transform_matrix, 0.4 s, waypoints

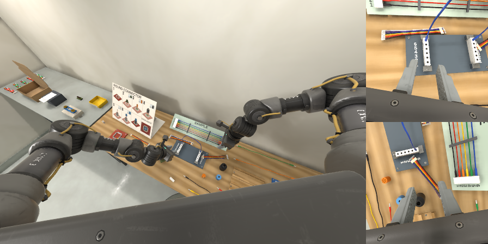R 402 -266 199, 13 19 -97, 84 -54 0, 38. L 444 7 116, 42 -48 -77, -75 -66 0, 33. Base. Camera 123 -10 829, 59 -8 -80, -14 -99 0
right matrix: 0.526 0.841 0.130 0.402 0.818 -0.542 0.195 -0.266 0.234 0.004 -0.972 0.199; gripper: 0.038
left matrix: 0.503 -0.753 0.424 0.444 -0.579 -0.657 -0.482 0.007 0.641 -0.003 -0.767 0.116; gripper: 0.033
base: 0.000 0.000 0.000

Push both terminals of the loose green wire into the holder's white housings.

right matrix: 0.524 0.846 0.096 0.381 0.832 -0.533 0.154 -0.429 0.182 -0.001 -0.983 0.149
left matrix: 0.503 -0.754 0.423 0.444 -0.580 -0.657 -0.482 0.008 0.641 -0.003 -0.767 0.115
